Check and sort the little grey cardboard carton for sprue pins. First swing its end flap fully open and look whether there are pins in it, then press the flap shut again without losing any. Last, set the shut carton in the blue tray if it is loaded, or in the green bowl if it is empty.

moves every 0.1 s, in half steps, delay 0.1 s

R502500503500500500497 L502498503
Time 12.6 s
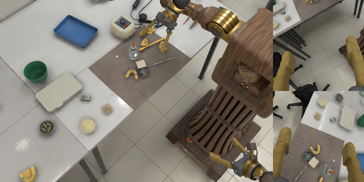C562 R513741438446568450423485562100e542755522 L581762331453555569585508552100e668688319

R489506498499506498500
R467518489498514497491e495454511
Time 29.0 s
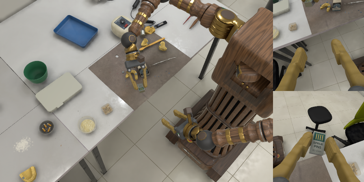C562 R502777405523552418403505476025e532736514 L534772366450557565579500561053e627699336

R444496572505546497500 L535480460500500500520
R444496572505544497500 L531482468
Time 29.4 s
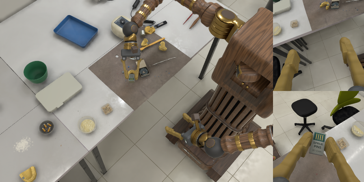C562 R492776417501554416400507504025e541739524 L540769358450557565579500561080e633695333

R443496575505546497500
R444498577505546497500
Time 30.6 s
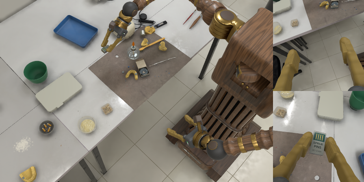C562 R459777459444563446437509577025e555740535 L541768357450558565579500561080e635695332

R443504592506546498500
R442504594505546497500
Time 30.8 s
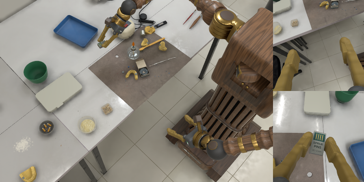C562 R454777467438565456448508585025e555739535 L541768357450558565579500561080e635695332

R442506594507546495500
R443508595507546495500
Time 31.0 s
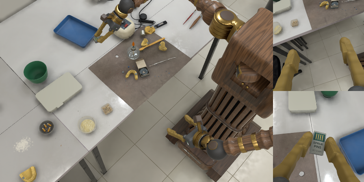C562 R449778476433566466461507592025e554739534 L541768357450557565579500561080e635695332

R443508595506546498500
R443508595506546498500
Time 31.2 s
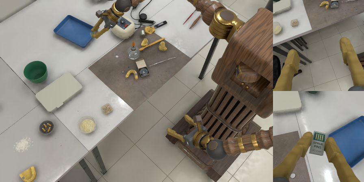C562 R443779484430568477474506596025e553739533 L541768357450558565579500561080e635695332

R443508595506544498500
R444512594505544497500
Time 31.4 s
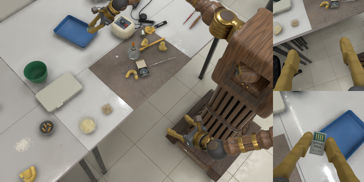C562 R438780492428569488488505599025e550739532 L541768357450558565579500561080e635695332

R445520591505544497500
R447542584505542497500
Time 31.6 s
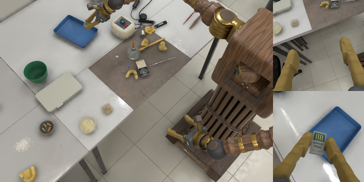C562 R433781501428570498501503600025e547738529 L541768357450557565579500561080e635695332

R450566571506538498500
R459590549504530499500
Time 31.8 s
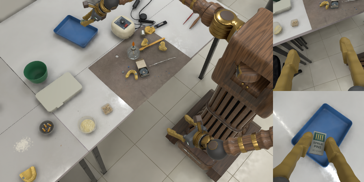C562 R428785508429570508514502599025e543738526 L541768357450557565579500561080e635695332

R471600528504520499500
R483590514503512500500
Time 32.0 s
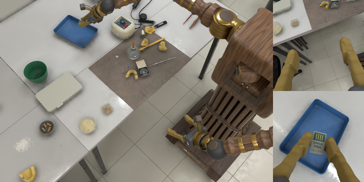C562 R423793512431571516523501597025e538738521 L541768357450558565579500561080e635695332

R490570507502508499500
R497542502
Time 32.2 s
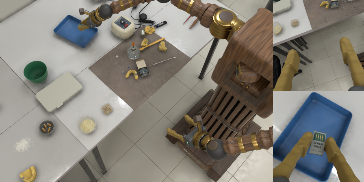C562 R422802513431570519526500597025e534739516 L541768357450558565579500561080e635695332

hold
hold
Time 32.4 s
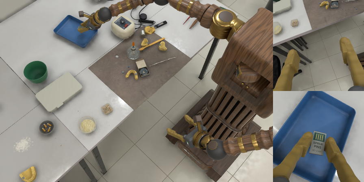C562 R421805514432571519527500596025e532740513 L541768357450558565579500561080e635695332

hold
hold
hold
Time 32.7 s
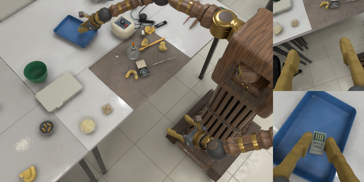C562 R421805514432571520527500596025e531740513 L541768357450558565579500561080e635695332

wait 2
R507498500
hold
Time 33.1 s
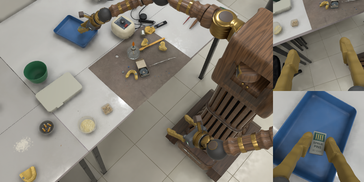C562 R421805513432571520527500596025e531740513 L541768357450558565579500561080e635695332

hold
hold
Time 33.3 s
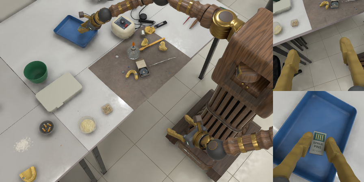C562 R421806513432571520527500596025e532740513 L541768357450558565579500561080e635695332

R508514504
R509530506
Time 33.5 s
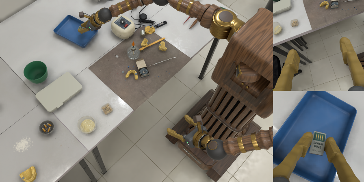C562 R421806513432571519527500596025e532740513 L541768357450558565579500561080e635695332

R509542506
R508540501
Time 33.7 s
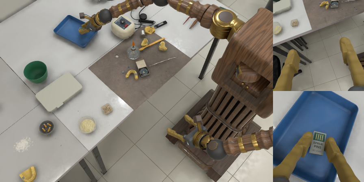C562 R421809514432571520527500596025e531741512 L541768357450558565579500561080e635695332

R507528500
R507516500
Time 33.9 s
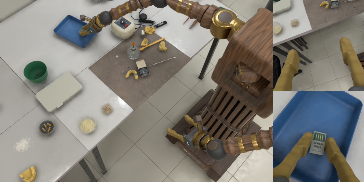C562 R422813514432571520527500596025e530742511 L541768357450558565579500561080e635695332

hold
hold
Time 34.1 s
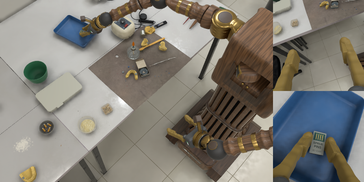C562 R422814514432571520527500596025e530742510 L541768357450558565579500561080e635695332

hold
R507498500500500503515
hold
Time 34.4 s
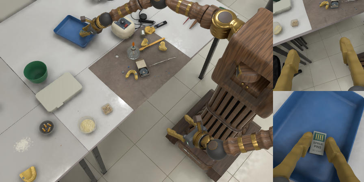C562 R422815514432571520527500596025e530742510 L541768357450558565579500561080e635695332

R506498501500500500500
hold
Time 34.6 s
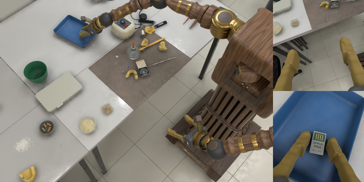C562 R422815514431570519527500596040e530742510 L541768357450557565579500561080e635695332

R507490500500500500505
R513458498
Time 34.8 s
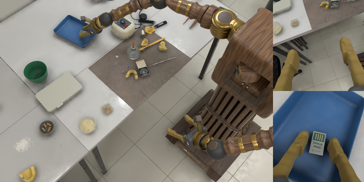C562 R421815514432570519527500596040e530742510 L541768357450557565579500561080e635695332

R522424496500500500512
R539406492
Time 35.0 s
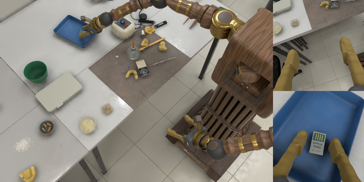C562 R422813514432570519527500596045e530742511 L541768357450558565579500561080e635695332

R554404486500500500515
R569410483e541490550
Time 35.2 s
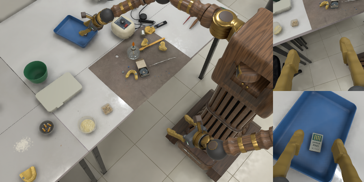C562 R424804513432570519527500596057e535739517 L541768357450557565579500561080e635695332

R570420482e536490540
R552446487e518492519
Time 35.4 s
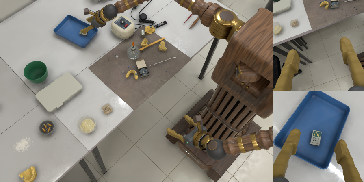C562 R430796512432570520527500596070e541739524 L541768357450557565579500561080e635695332

R528474495e495494496
hold
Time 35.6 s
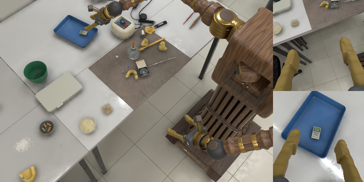C562 R435790510431570520527500596070e545738528 L541768357450557565579500561080e634694332

hold
hold
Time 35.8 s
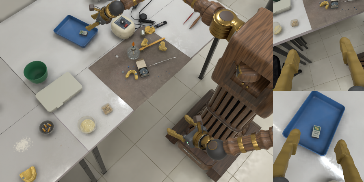C562 R436789510432570520527500596070e546738529 L541768357450558565579500561080e634695332

hold
hold
R501500502
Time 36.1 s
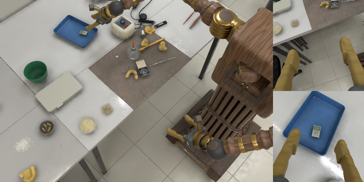C562 R436789510432570520527500596070e546737529 L541768357450558565579500561080e635694332

hold
R502502503
R502500503
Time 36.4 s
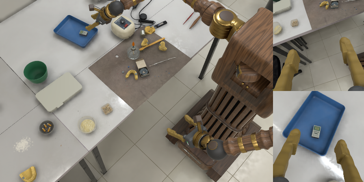C562 R436790510432570520527500596070e546737528 L541768357450557565579500561080e635694332

hold
hold
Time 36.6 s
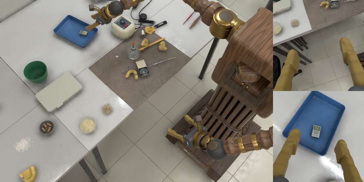C562 R436790510432570520527500596070e546737528 L541768357450557565579500561080e635694332

hold
hold
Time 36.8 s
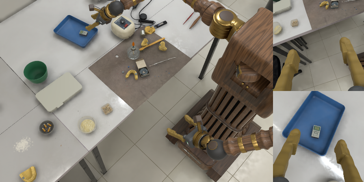C562 R436790510432570520527500596070e546737528 L541768357450557565579500561080e635694332

hold
hold
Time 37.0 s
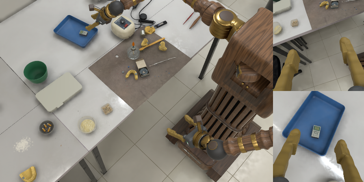C562 R436790510432570520527500596070e546737528 L541768357450557565579500561080e635694332

hold
hold
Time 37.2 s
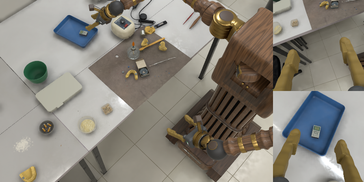C562 R436790510432570520527500596070e546737528 L541768357450557565579500561080e635694332

done
